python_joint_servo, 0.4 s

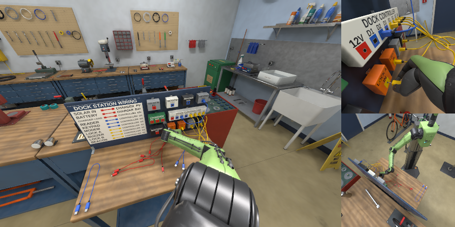R joints -4 50 81 -76 157, 405 -651 97, 58 -42 -70, -69 -71 -14, 1, tips 15 36 124, 16 59 125, 7 45 62, -10 43 56. Torso joints 859. Base. Head -60 36. Camera 94 -76 750, 41 -70 -58, -86 -50 0
arm.servo_j([-0.064, 0.874, 1.416, -1.329, 2.741])
arm.gripper.move(0.001)
arm.move_thumb(0.015, 0.036, 0.124)
arm.move_index(0.016, 0.059, 0.125)
arm.move_middle(0.007, 0.045, 0.062)
arm.move_ring(-0.010, 0.043, 0.056)
torso.move(0.859)
base.move(0.000, 0.000, 0.000)
head.move(-1.044, 0.620)

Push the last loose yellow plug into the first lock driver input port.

arm.servo_j([-0.032, 0.867, 1.378, -1.310, 2.715])
arm.gripper.move(0.000)
arm.move_thumb(0.016, 0.054, 0.117)
arm.move_index(0.020, 0.041, 0.117)
arm.move_middle(0.007, 0.045, 0.063)
